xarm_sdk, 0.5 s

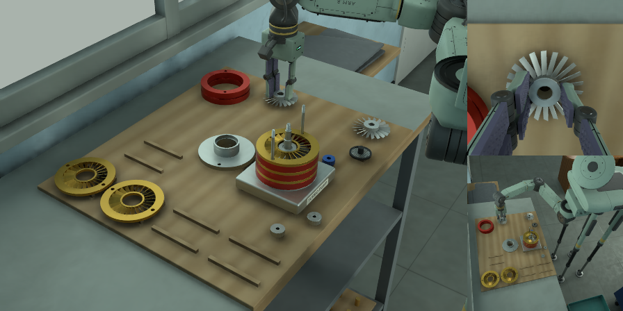R 698 -187 41, 0 0 -100, -100 0 0, 32. Base. Camera 23 911 780, 48 -65 -59, -81 -59 -1
arm.set_servo_cartesian([697.8, -186.8, 40.8, 179.8, 0.0, -90.1])
arm.set_gripper_position(225)
base.move(0.0, 0.0, 0.0)

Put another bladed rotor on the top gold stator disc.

arm.set_servo_cartesian([666.0, -141.8, 90.4, 179.9, 0.0, -81.1])
arm.set_gripper_position(158)
